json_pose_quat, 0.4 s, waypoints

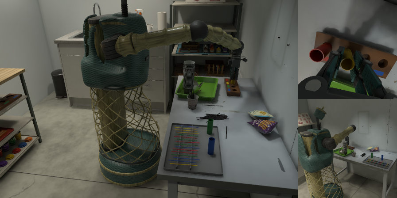R 766 307 89, 1 0 -100, 22 -98 0, 26. Base. Camera 874 -1502 778, -37 82 -45, 92 39 -4
{"arm": {"position": [0.766, 0.307, 0.089], "rotation": [0.001, -0.994, -0.109, -0.005], "gripper": 0.026}, "base": [0.000, 0.000, 0.000]}

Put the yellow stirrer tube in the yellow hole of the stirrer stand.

{"arm": {"position": [0.767, 0.307, 0.086], "gripper": 0.025}}
